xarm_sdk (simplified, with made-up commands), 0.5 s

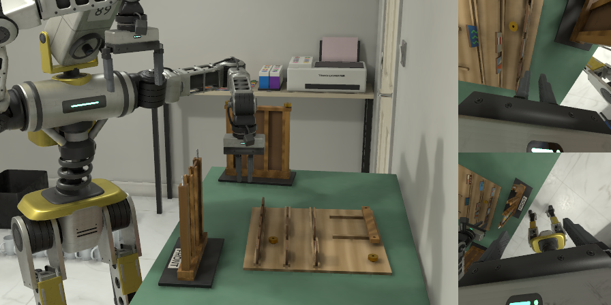R 340 31 489, 0 0 -100, 0 -100 0, 110. L 284 381 170, 1 0 -100, -66 -75 0, 18. Base. Camera 1604 -609 762, -78 55 -30, 58 81 -1
right.set_servo_cartesian([339.7, 30.7, 489.0, -179.9, 0.0, 0.0])
right.set_gripper_position(850)
left.set_servo_cartesian([283.9, 380.8, 169.8, -179.8, -0.2, -41.5])
left.set_gripper_position(142)
base.move(0.0, 0.0, 0.0)

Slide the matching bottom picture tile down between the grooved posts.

right.set_servo_cartesian([339.8, 30.7, 488.9, -179.9, 0.0, 0.0])
left.set_servo_cartesian([276.7, 443.8, 97.0, -179.8, -0.2, -41.0])
